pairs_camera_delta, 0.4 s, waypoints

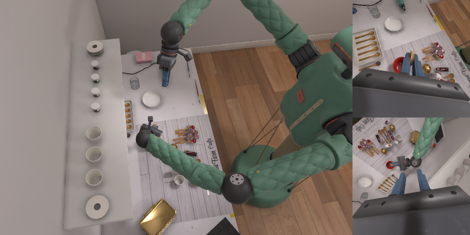R -45 -151 1117, -13 84 52, -20 49 -85, 31. L -118 55 1466, 16 -24 96, 92 38 -6, 7. Camera 2304, 2 -50 -86

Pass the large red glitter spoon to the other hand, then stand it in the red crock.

R: position x=+1 y=+0 z=+0 rotation rx=+0.1 ry=+0.4 rz=-0.1 | L: position x=-1 y=+35 z=+59 rotation rx=-0.5 ry=-0.8 rz=-0.4 grip=-7
